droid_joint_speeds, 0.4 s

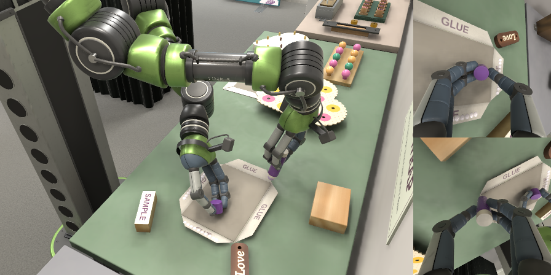R joints -11 28 64 23 -79 130, 607 -95 72, -22 -16 -96, -46 -85 25, 13, tips 0 -15 145, 12 15 146, -12 15 146. L joints -41 12 63 82 -31 57, 505 -230 28, 49 -45 -74, -17 -89 43, 15, tips 0 17 145, 12 -16 146, -12 -15 146. Torso joints 747. Base. Camera 673 -654 601, -30 70 -65, 93 36 -3

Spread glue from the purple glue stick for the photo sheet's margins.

[0.08, -0.08, 0.02, 0.34, -0.10, 0.00, 1.00, 0.000, 0.000, 0.000, 0.000, 0.000, 0.000, 0.000, 0.000, 0.000, 0.00, 0.00, 0.01, -0.01, 0.00, 0.01, 1.00, 0.000, 0.000, 0.000, 0.000, 0.000, 0.000, 0.000, 0.000, 0.000, 0.000, 0.000, 0.000, 0.000]
